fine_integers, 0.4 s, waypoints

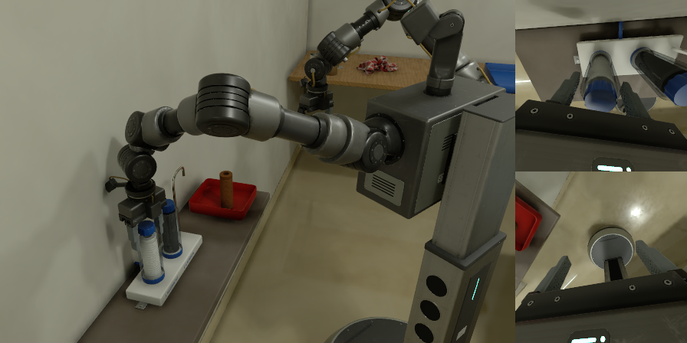R 457 16 234, 0 0 -100, 0 -100 0, 110. L 340 699 166, 0 0 -100, 32 -95 0, 69. Base. Camera -529 1039 854, 68 -54 -49, -62 -79 0
45670,1555,23423,31408,1,-13,11000,33989,69886,16566,31002,5071,46,6853,0,0,0

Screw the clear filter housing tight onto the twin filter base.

45664,1549,23402,31408,1,-10,11000,33989,69827,16537,28482,13268,46,2853,-4,-1,0
